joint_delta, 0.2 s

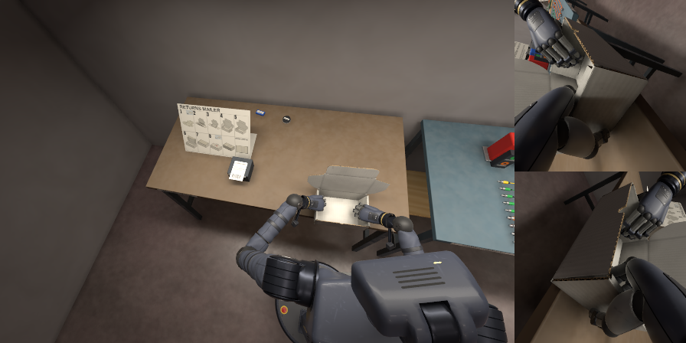R joints 0 18 -20 106 43 -61 -79, 457 -103 863, 47 -2 -88, 3 100 0, 22, tips 14 30 123, 21 67 124, 4 67 124, -13 66 121, -28 68 109. L joints 6 30 -27 103 54 -56 -77, 464 130 861, 45 0 -89, 1 100 1, 3, tips 16 -42 122, 21 -60 124, 4 -60 124, -12 -59 121, -27 -61 110. Torso joints 829. Base. Camera 44 220 2022, 42 19 -89, 23 -97 -10

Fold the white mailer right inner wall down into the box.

R500501500497505501498478t506532487i500484495m500490497r501495498l500500500 L499500500501502502499497t500474486i500514495m500510495r500504499l500500500 B500500500
